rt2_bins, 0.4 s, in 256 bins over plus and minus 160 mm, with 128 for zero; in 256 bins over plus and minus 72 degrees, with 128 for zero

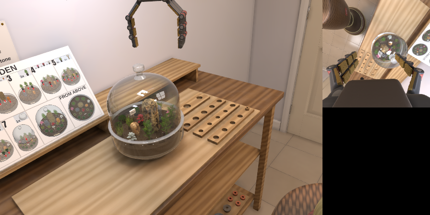R 531 -233 422, 0 1 -100, 99 17 0, 120. Camera 223 422 644, 38 -77 -51, -92 -39 -9

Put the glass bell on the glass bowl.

1 128 128 128 128 128 128 23
